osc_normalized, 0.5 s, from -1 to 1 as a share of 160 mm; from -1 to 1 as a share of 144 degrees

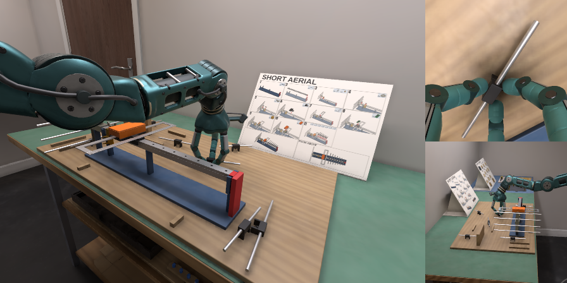R 720 -63 38, 0 0 -100, -92 -39 0, 21, tips 0 -20 152, 15 9 153, -17 10 152. Base. Camera 268 -361 315, 77 51 -38, 56 -82 5

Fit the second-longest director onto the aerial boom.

[0.000, 0.000, 0.000, 0.000, 0.000, 0.000, 1.00, 0.000, 0.051, -0.024, -0.065, -0.039, -0.038, 0.058, -0.038, -0.031, 0.000, 0.000, 0.000]
